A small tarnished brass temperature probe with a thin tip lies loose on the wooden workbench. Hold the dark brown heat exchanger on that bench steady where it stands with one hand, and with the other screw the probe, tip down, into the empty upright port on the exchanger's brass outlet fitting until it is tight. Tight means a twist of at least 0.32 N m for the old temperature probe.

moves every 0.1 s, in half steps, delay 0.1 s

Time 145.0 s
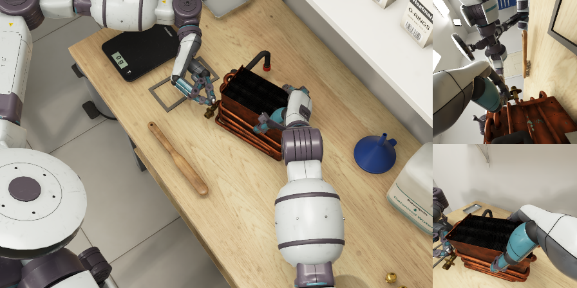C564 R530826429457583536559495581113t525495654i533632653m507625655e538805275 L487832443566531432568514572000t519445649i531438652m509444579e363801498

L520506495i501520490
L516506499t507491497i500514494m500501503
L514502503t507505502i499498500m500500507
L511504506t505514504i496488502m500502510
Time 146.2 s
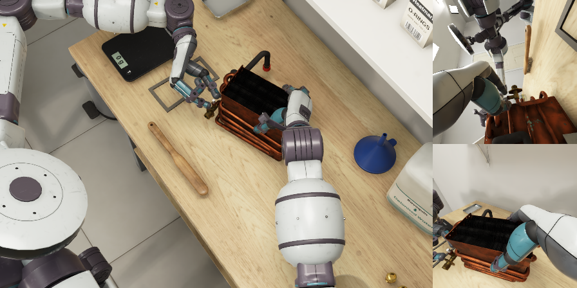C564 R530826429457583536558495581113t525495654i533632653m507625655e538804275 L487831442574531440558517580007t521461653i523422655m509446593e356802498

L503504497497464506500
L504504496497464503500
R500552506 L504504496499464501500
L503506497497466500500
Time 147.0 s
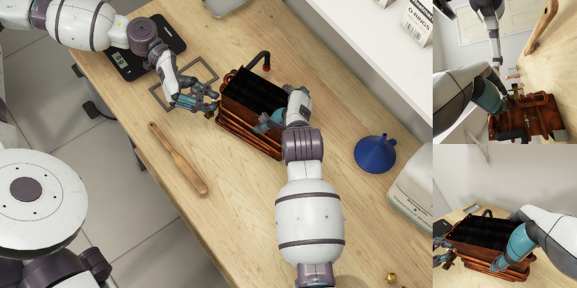C564 R530826429457583536558495581113t525495654i533632653m507625655e538805275 L488831440593532483511522597007t521461653i523423655m509446593e333805496

L504510499497470497500
L506510500500476497500
L506510500501482499500
L507510502501488501500
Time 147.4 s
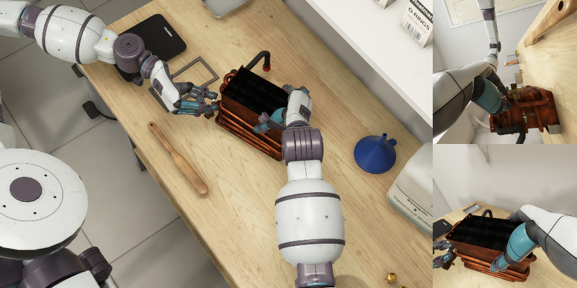C564 R530826429457583536558495581113t525495654i533632653m507625655e538805275 L488831440595530501492524597007t521461653i523423655m509446593e328807495

L506508503501492501500
hold
hold
hold
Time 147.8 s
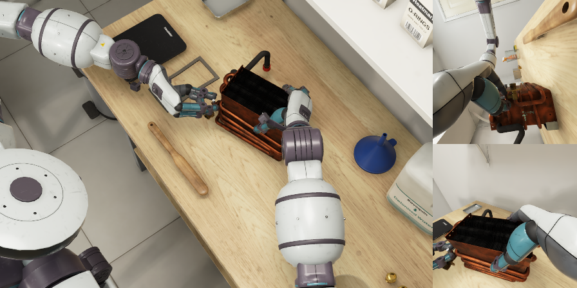C564 R530826429457583536558495581113t525495654i533632653m507625655e538805275 L488832440595530509484522596007t521461653i523423655m509446593e327807495

hold
L508506503501500501500t500499500i500503500
L507506502504498502500t501495500i501506500
Li501507500
L507506505504500502500t500496500i501507500
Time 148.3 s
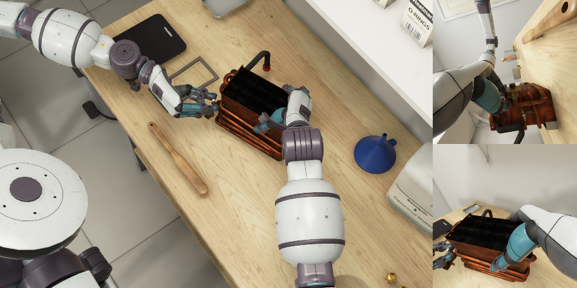C564 R530826429457583536558495581113t525495654i533632653m507625655e538805275 L488832440595530510484521596004t521460653i524425655m509446593e327806494

Lt500496500i500501499
L508506506501500501500t500496499i501509497
Lt502484494i504520492m500500497
Lt503479492i505527490m500501496
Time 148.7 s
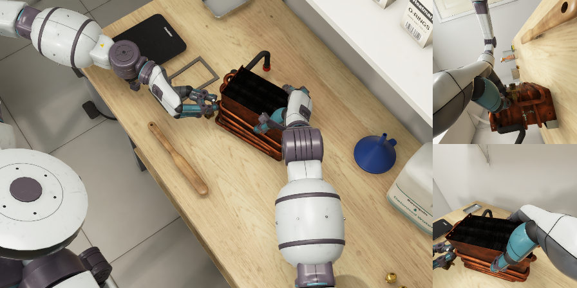C564 R530826429457583536558495581113t525495654i533632653m507625655e538805275 L488832439595530510484519597000t521456653i524427656m509446593e328804494

L505506506t503477491i505528488
Lt503474489i504530486m500500496
Lt503471488i503533484m500500496
Lm500500496
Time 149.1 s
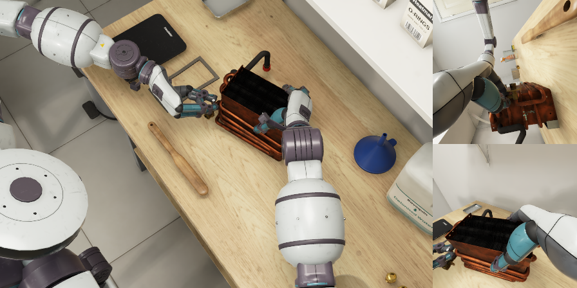C564 R530826429457583536558495581113t525495654i533632653m507625655e538805275 L488832439595530510484519597000t521455652i525430655m509446588e328804494

Li506532485m500500496
Lm500500496
hold
Lt506471488m500499497
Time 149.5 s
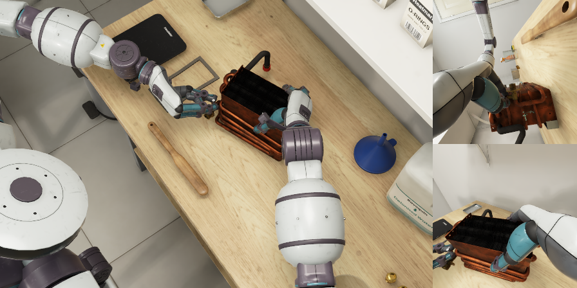C564 R530826429457583536558495581113t525495654i533632653m507625655e538805275 L488832439595530510484519597000t520455652i525430655m509446583e328804494

hold
L505506506501500501500
L505506509501506501500m500499498
L505506509500516500500
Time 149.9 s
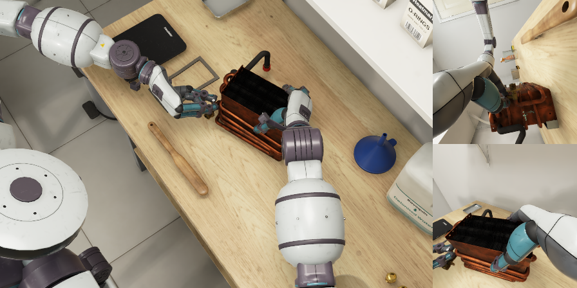C564 R530826429457583536558495581113t525495654i533632653m507625655e538805275 L488832439595530510484518597000t521455652i525430655m509445580e328804494

L505506512500520500500e510500502
L505508512500520500500
L505506509500520500500
L505506509499520501500
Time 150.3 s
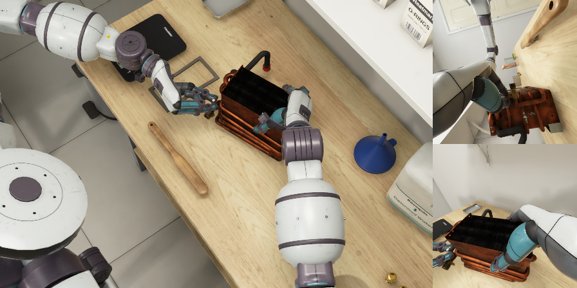C564 R530826429457583536558495581113t525495654i533632653m507625655e538804275 L488832440595530498496518598000t521454652i525430655m509444578e329804495

L505506509499522501500
L505506509501520501500
L505506506501512501500
hold
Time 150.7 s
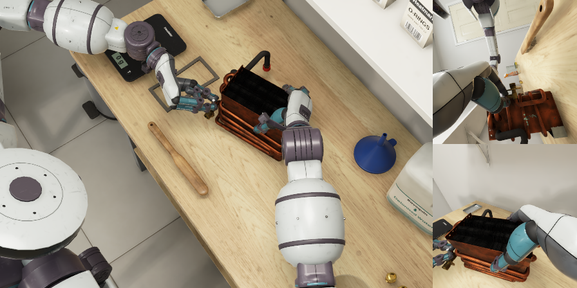C564 R530826429457583536558495581113t525495654i533632653m507625655e538804275 L488832440594530483512518598000t522453652i525429655m509444578e333804496

hold
L506506503499504501500
L507506502499508501500
L508506500500510500500
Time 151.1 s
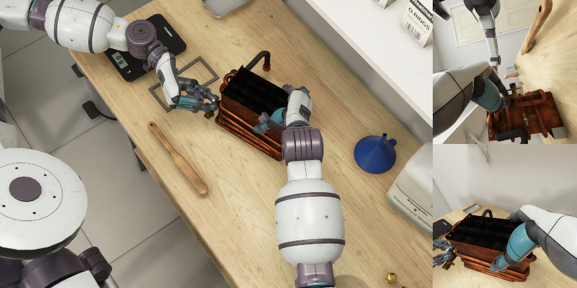C564 R530826429457583536558495581113t525495654i533632653m507625655e538804275 L488832440593530481513518597000t522453652i525429655m509444578e334804496

L508506500500508500500
L510506499499508501500
L510506499499510501500
L510506496499510501500
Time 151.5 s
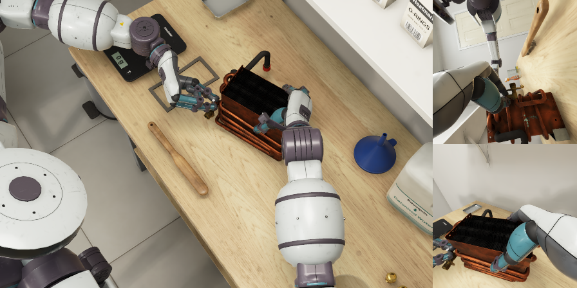C564 R530826429457583536558495581113t525495654i533632653m507625655e538804275 L488832440592530476518519596000t522454652i525429655m509444578e336804496

L512506495499510501500
L512506495497514500500
L513506496497518500500
L513506496497520503500
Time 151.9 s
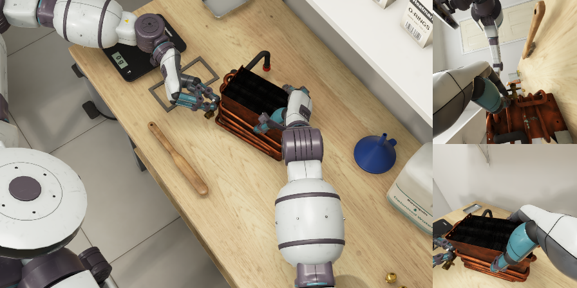C564 R530826429457583536558495581113t525495654i533632653m507625655e538804275 L488832440590530469526520595000t522455652i525430655m509444578e339804497

L511506498497522503500e537490505
L513506499496522501500t505470487e544488503
L514506498499522501500e544490503
L516506496499522501500
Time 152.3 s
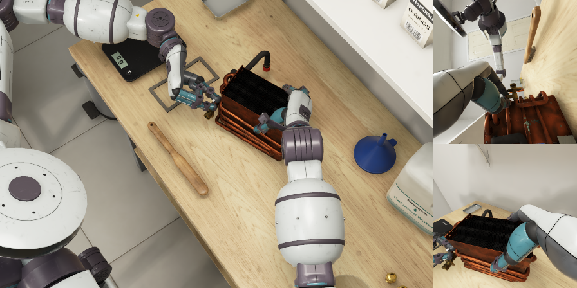C564 R530826429457583536558495581113t525495654i533632653m507625655e538804275 L488832440585530457538522590000t520456653i525432655m509444578e345803498

L516506494499524501500
hold
hold
hold
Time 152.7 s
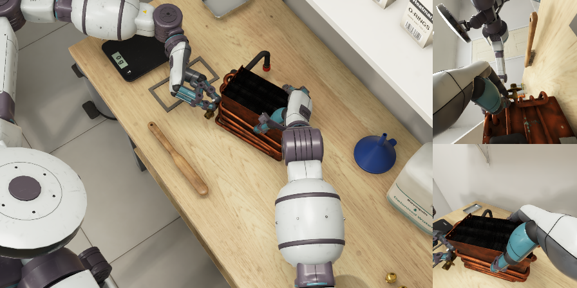C564 R530826429457583536558495581113t525495654i533632653m507625655e538804275 L488832440582529450545522587000t521456652i525430655m509444578e350802498

R500552506 L510506496
L507506502500506503500t503477492i504525489
L504504504500504503500t501492498i501509497
L501504507499500501500t500501500i499500500
L501502507499496501500
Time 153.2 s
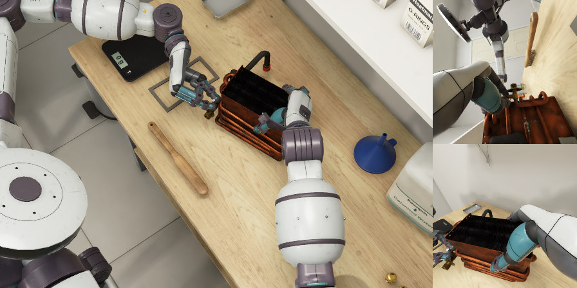C564 R530826429457583536558495581113t525495654i533632653m507625655e538804275 L488832440582530451544522587000t520455652i525430656m509444578e350802498

L500502506499490501500t500501500i500500499
L500500503499482501500t501501500i501500500
L501502501499472501500t501503500i501498500
L503502500499468501500t501506500i500494499m500501503
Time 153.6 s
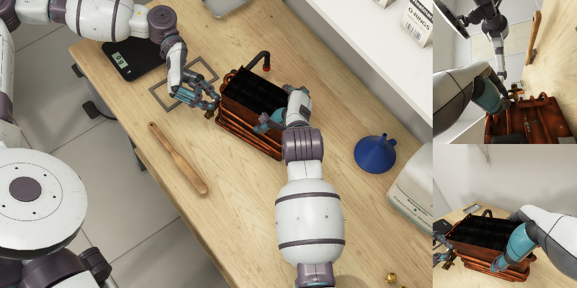C564 R530826429457583536558495581113t525495654i533632653m507625655e538804275 L488831440585530457537523590001t520458652i524428656m509444578e345803498

L501504499499468501500t500504500i499494498m500500507
L503504497500468500500t500501500i499496499m500499509e449504492
L504504499500466500500t500499501i499499501m500499506
L506506497500466500500m500499504
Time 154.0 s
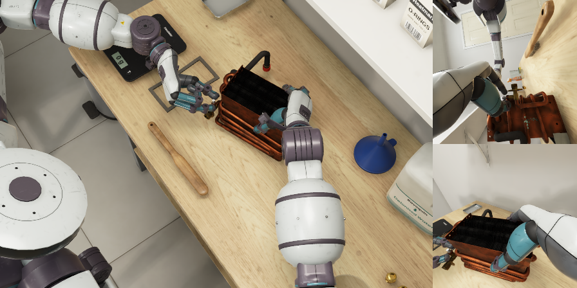C564 R530826429457583536558495581113t525495654i533632653m507625655e538804275 L487831440592531474519524595008t521462652i524422654m509445583e335805496

L506508497500468500500m500500503
L504508499501470499500i500501499
L504508499503474500500m500500502
L504510499503480500500m500501502
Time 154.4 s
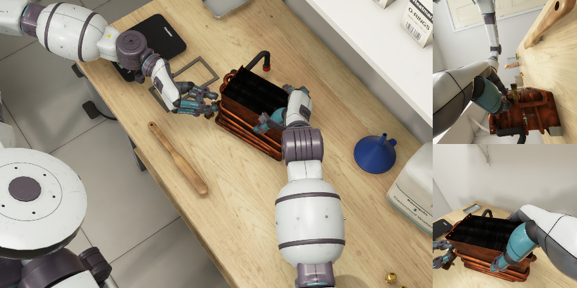C564 R530826429457583536558495581113t525495654i533632653m507625655e538804275 L488832440595530499494523597008t521461653i524422655m509444590e329806495

L506508500501484501500
hold
Lm500501501
L505506506500500500500
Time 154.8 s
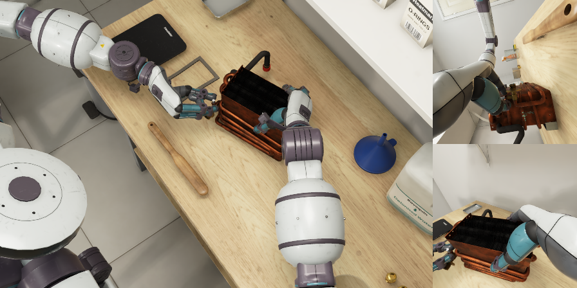C564 R530826429457583536558495581113t525495654i533632653m507625655e538804275 L488832439595530510483522596007t521461653i524423654m509445592e327806494

hold
hold
L508504503501500501500t501497500
L507504502504500502500t500494500i500503501
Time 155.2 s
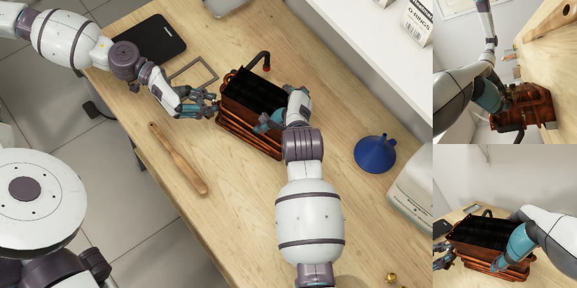C564 R530826429457583536558495581113t525495654i533632653m507625655e538804275 L487832439595530511483521596007t521461653i524423654m509446593e327806494

hold
Lt500495500i501505500
Lt500500499i501507500
Li501506500
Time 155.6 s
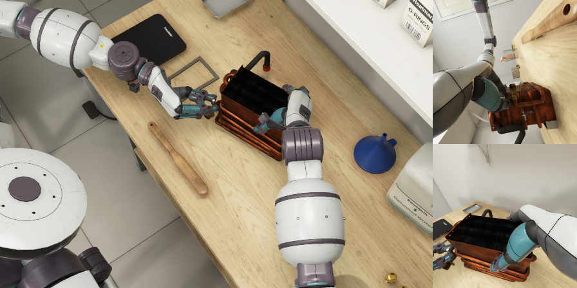C564 R530826429457583536558495581113t525495654i533632653m507625655e538804275 L488832439595530511482519597001t521457654i524426655m509446593e327804494

L507506505t500497499i500502499
Lt501485496i502512495m500500498
Lt503473491i504523490m500501496
Lt504466486i506532485
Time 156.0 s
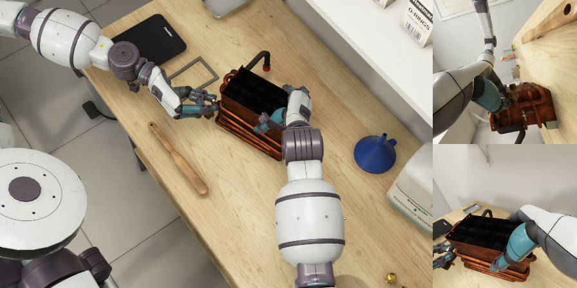C564 R530826429457583536558495581113t525495654i533632653m507625655e538804275 L488832439595530511482519597000t521456653i524428655m509446592e327804494

Lt504474490i505525489m500500496
Lt503481494i503519493m500500496
Lt503482494i503517494m500500496
Lt504479492i504520492m500500496
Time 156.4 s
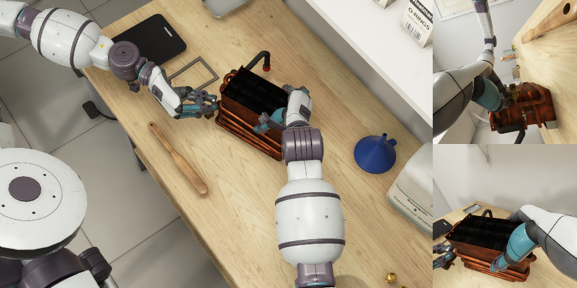C564 R530826429457583536558495581113t525495654i533632653m507625655e538804275 L488832439595530511483520596000t520455653i524429655m509446587e327804494

Lt503485495i502514495m500500496
Lt503484495i502516494m500500496
Lt503480493i503519492m500500497
L507506505499502501500t503485495i503514495m500499497
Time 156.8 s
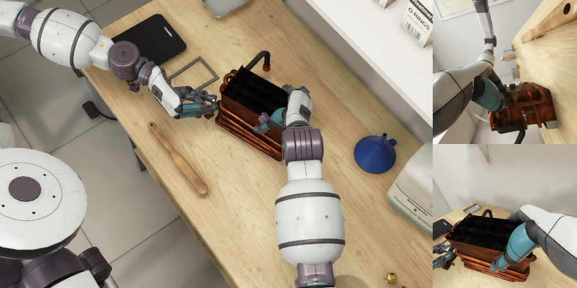C564 R530826429457583536558495581113t525495654i533632653m507625655e538804275 L488832439595530511483520596000t521455653i524429655m509446582e327804494

L505506506499510501500t503483494i503516494
L504506507500518500500t504480493i503519493m500498499
L505506509500522500500t504477491i503522491
L507506507499522501500t504474490i504525489
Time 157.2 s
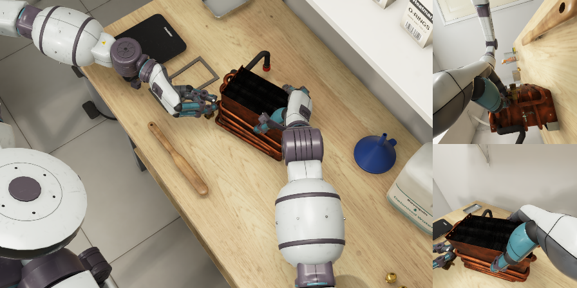C564 R530826429457583536558495581113t525495654i533632653m507625655e538804275 L488832439595530507487520597000t521455653i525429655m509445579e328805495

L507506507499522501500t504471489i505528488
L505506506500522500500t504475490i504525489e521488502
L505508506501524501500t503472489i503528487e525488504
L506510503501524501500t503470487i502531485e524494505
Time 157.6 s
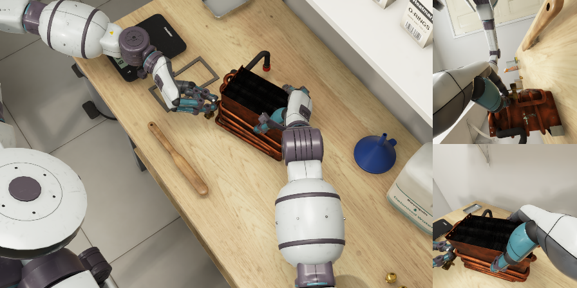C564 R530826429457583536558495581113t525495654i533632653m507625655e538804275 L488831440595529490504520598000t522453653i529429655m509444579e331804495

L503516503500518503500
L504510502501514501500
L506508500501512501500
L507508499499512501500
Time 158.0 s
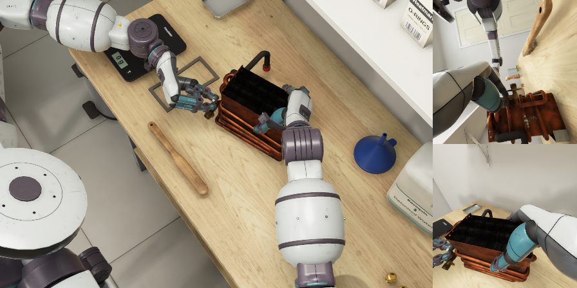C564 R530826429457583536558495581113t525495654i533632653m507625655e538804275 L488832440593530478517520597000t516452652i524430654m509444579e335803496

L509508498499512501500
L509510498501512501500
L510510493501510501500
L512510492501508501500
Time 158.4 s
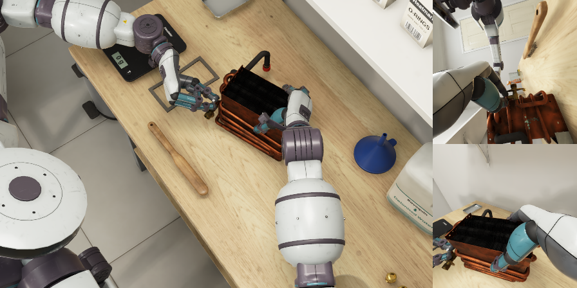C564 R530826429457583536558495581113t525495654i533632653m507625655e538804275 L488832440591530471524520595000t516452652i524431654m509444579e338803497

L512510492500508503500
L513510491500508503500
hold
hold
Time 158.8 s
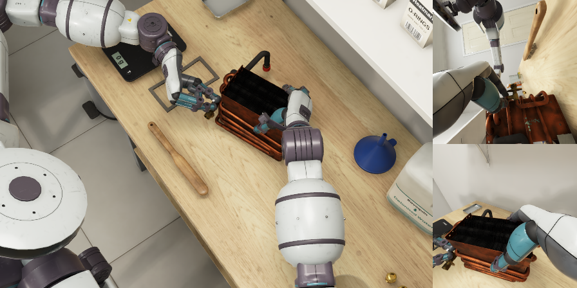C564 R530826429457583536558495581113t525495654i534632653m507625655e538804275 L488832439589530467528520594000t515454652i525434653m509444579e341803497

L509510498500502500500t510470488i505524488
Lt509472489i504522490
Lt509474490i504521491
Li504520491
Lt508475491i503519491
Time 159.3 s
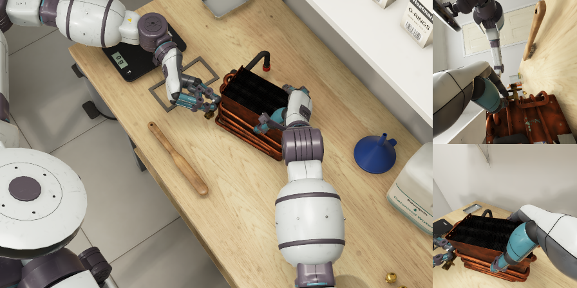C564 R530826429457583536558495581113t525495654i533632653m507625655e538804275 L488832439590530467528520594000t515454652i525434653m509444579e341803497

Lt508476492
Li503518492
hold
Lt508477492i503516493
Lt508480493i503513494
Lt508481494i502512495
Lt508483495i502511496
Li501510496
L510510496t507484495
hold
Lt507485496i501509497
hold
L510510499
L508508503
L507504507
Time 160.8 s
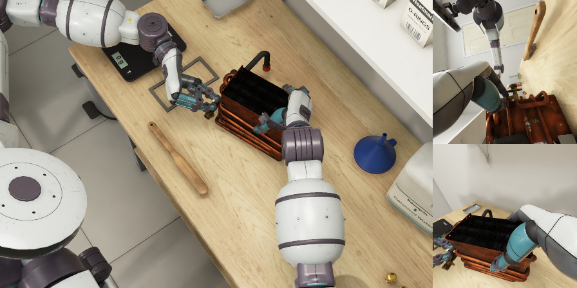C564 R530826429457583536558495581113t525495654i533632653m507625655e538804275 L488831439590530467528520594000t515455653i525434654m509444579e341803497

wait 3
Lt503493498i501505498
Lt499500500i500501500
Lt500501500i500499500
hold
Lt501500500i500499500
Lt501501500i500499500
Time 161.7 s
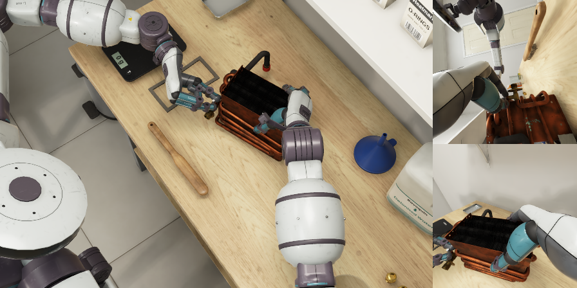C564 R530826429457583536558495581113t525495654i533632653m507625655e538804275 L488831439589530466529520594000t516456653i525432654m509444579e341803497

Lt501505500i499495500m500500501
Lt504506500i499493500m500499504
Lt506505500m500502508
Lt504501500i499496501m500504507
L501500507m500501507
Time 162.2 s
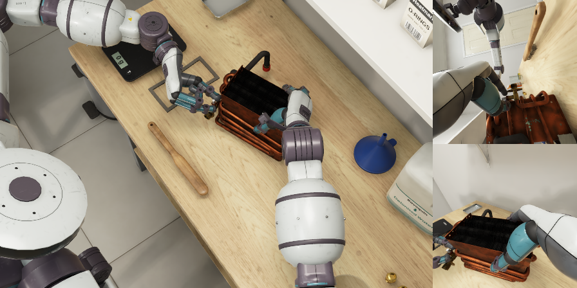C564 R530826429457583536558495581113t525495654i533632653m507625655e538804275 L488831439589530466529520594007t520462653i524425654m509445585e341803497

L492492510m499500506
L481482515m499498504
L465474521503502500500m500500503
L462476524509506498500
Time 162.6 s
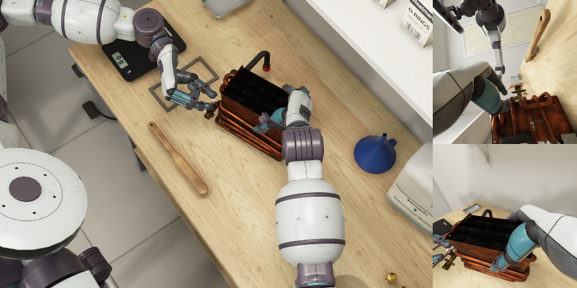C564 R530826429457583536558495581113t525495654i534632653m507625655e538804275 L484828441589530466529519594007t521462653i523423655m508446592e338802496

L474486519516510494500m500500501e475506496
L491498514523512493500
R500552506 L502506509527514491500
L507508507530516489500
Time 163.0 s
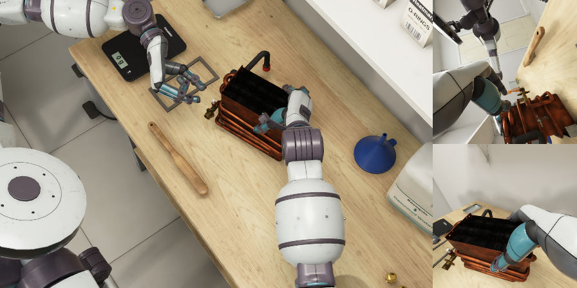C564 R530826429457583536558495581113t525495654i533632653m507625655e538804275 L478825443589530465535507593007t521462653i523423655m508446593e332803495

L507508507530516489500
L507508507530516489500
L508508506532516490500e518494502
L508508506532516490500
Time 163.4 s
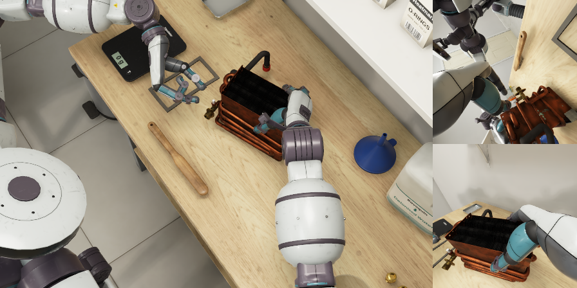C564 R530826429457583536558495581113t525495654i534632653m507625655e538804275 L478825444587530461546480587007t521462653i523423655m508446593e335800496

L508508506530516489500
L507506507530514489500
L507508507529514490500
L507508507530514492500e513498502
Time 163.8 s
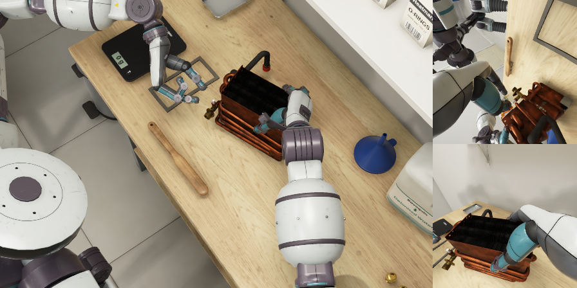C564 R530826429457583536558495581113t525495654i534632653m507625655e538804275 L478826444585532458552457574007t521462653i523423655m508446593e337799496

L508508506532516490500e514504503
L507508505530516489500e511494501
L507508505530514489500
L507508507529514490500
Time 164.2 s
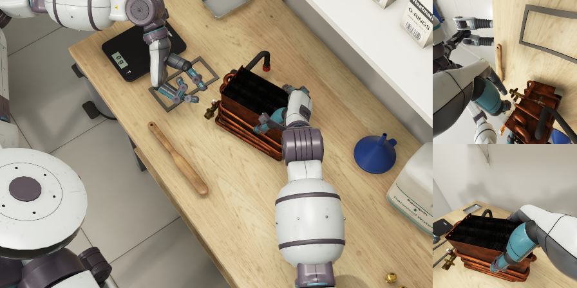C564 R530826429457583536558495581113t525495654i534632653m507625655e538804275 L478827444583534456555438556007t521462653i523423655m508446593e340798496

L507508507529514490500
L507508507530514489500
L507508505530514489500e508500500
L507508505532516490500e508508503
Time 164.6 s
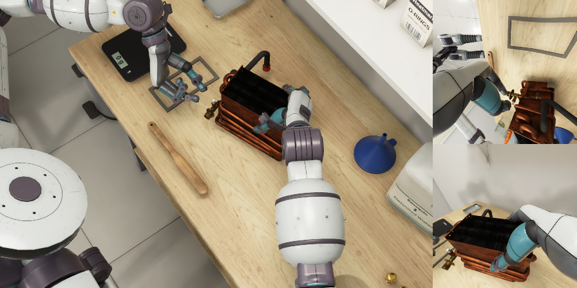C564 R530826429457583536558495581113t525495654i534632653m507625655e538804275 L478827445581537455554423534007t521462653i523423655m508446593e341796496

L507510507532516490500e507502502
L507508507530514489500e501492499
L507508505530514489500
L507508505530514489500
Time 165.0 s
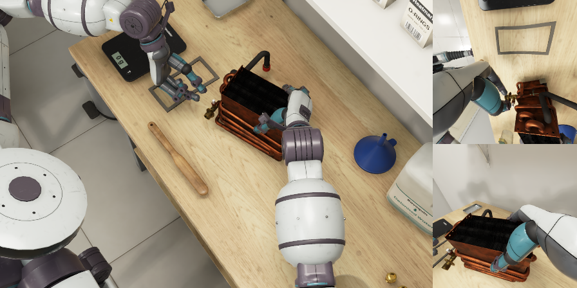C564 R530826429457583536558495581113t525495654i534632653m507625655e538804275 L478828445579540455549414509007t521461653i523423655m508446593e342796496

L507508505530516489500
L505508506529514490500e501508501
L505508506529514490500e503514503
L507508507524512491500
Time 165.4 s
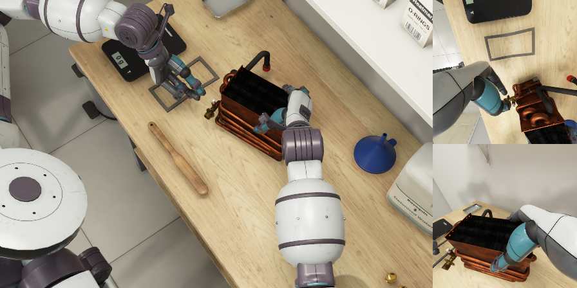C564 R530826429457583536558495581113t525495654i534632653m507625655e538804275 L478829446578544455542410485007t521461653i523423655m508446593e342796496

L508506506516508494500
L507506505509504498500
hold
hold
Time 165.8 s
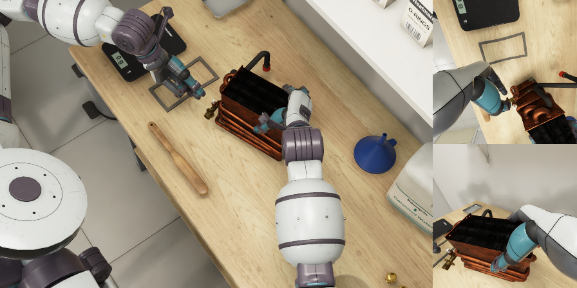C564 R530826429457583536558495581113t525495654i534632653m507625655e538804275 L478829446577546456537411472007t521461653i523423655m508446593e342797496

hold
Lt505498501i500494501m500500501
Lt533485497i499474501m499497521
Lt556463482i501435491m497466554
Lt556443462i512414470m496403553
Lt527434449i513432466m498379516
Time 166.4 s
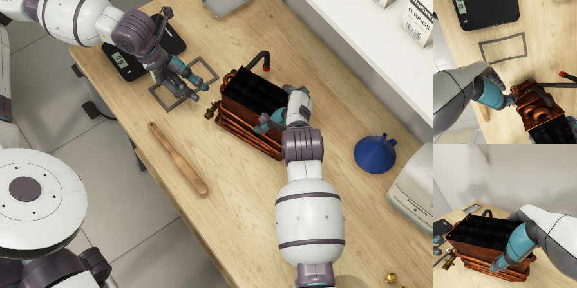C564 R530826429457583536558495581113t525495654i534632653m507625655e538804275 L478829446577546456537411472010t555447650i523393656m507441620e342797496

Lt495445455i510468477m501402476
Lt486467472i505492492
Lt491489491i501504504m501489490
Lt498508506i493529522m499522516
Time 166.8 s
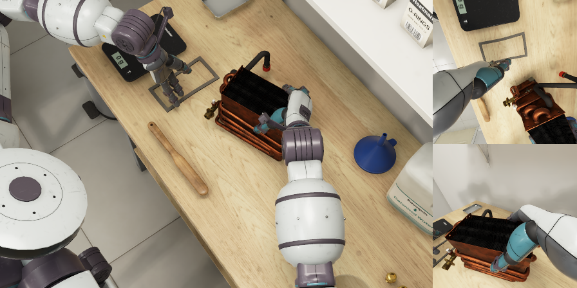C564 R530826429457583536558495581113t525495654i534632653m507625655e538804275 L478829446577546456537411472035t578376594i536327625m506314630e342797496

Lt493527516i489569533m499588524
Lt481543515i491595524m502623483
Lt465552503i498584505m503599446
Lt466544494i501547496m504543445
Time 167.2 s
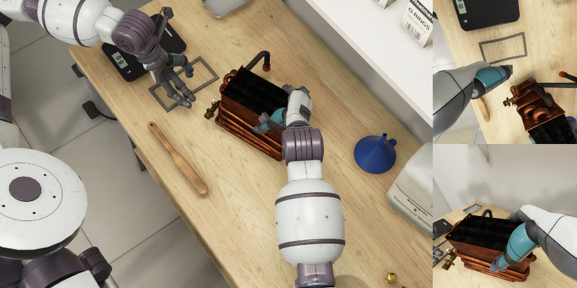C564 R530826429457583536558495581113t525495654i534632653m507625655e538804275 L478829446577546456537411472000t571391606i527375654m505374655e342797496

Lt476528494i501516496
Lt486514496i499499500m500501492
Lt489509497i499496500
L510506502t489507497i499494500
